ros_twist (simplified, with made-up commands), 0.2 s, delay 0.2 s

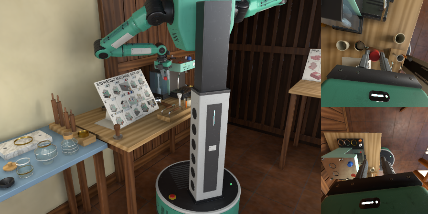R 455 -359 507, 0 0 -100, -70 -71 0, 40. L 322 117 209, 15 -21 -97, -82 -57 0, 31. Base. Camera -1308 604 628, 90 -25 -35, -27 -96 -2

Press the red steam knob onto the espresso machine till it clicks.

right_twist: {linear: {x: 0.000, y: 0.000, z: 0.000}, angular: {x: 0.00, y: 0.00, z: 0.00}}
right_gripper: {position: 0.040}
left_twist: {linear: {x: 0.136, y: -0.088, z: 0.184}, angular: {x: 0.00, y: 0.00, z: 0.00}}
left_gripper: {position: 0.000}
cmd_vel: {linear: {x: 0.000, y: 0.000}, angular: {z: 0.00}}
